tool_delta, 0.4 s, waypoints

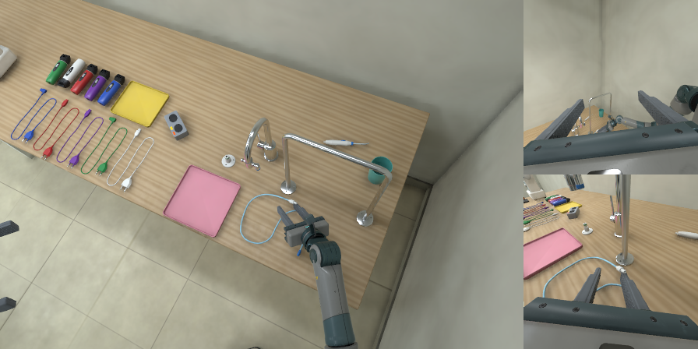R -24 1186 373, -39 58 71, 92 23 32, 46. L -473 569 98, 94 7 34, 35 -19 -92, 128. Camera 1226, -9 92 39, 100 9 0

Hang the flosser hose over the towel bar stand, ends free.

R497475455501498479500 L500500500
